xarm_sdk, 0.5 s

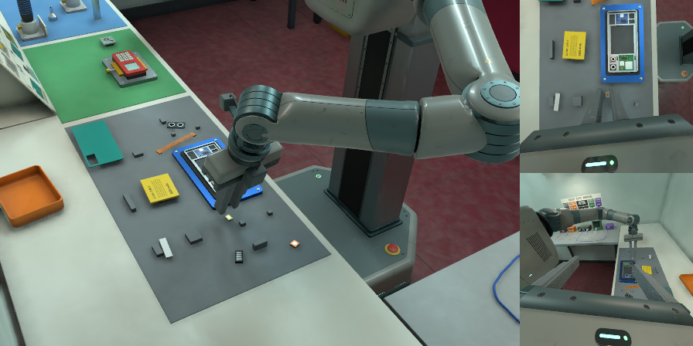R 468 -99 342, -21 91 -37, 96 11 -27, 128. L 567 330 37, 4 -33 -94, -99 -12 1, 18. Base. Camera 934 1023 754, -41 -66 -63, -86 51 4
right.set_servo_cartesian([468.2, -99.3, 341.5, -143.7, -62.8, 63.5])
right.set_gripper_position(850)
left.set_servo_cartesian([566.9, 329.9, 36.5, 179.7, -19.5, -82.9])
left.set_gripper_position(120)
base.move(0.0, 0.0, 0.0)

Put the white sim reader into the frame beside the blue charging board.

right.set_servo_cartesian([468.3, -99.5, 341.4, -143.8, -62.9, 63.6])
left.set_servo_cartesian([566.3, 329.1, 19.5, 179.7, -19.5, -85.5])
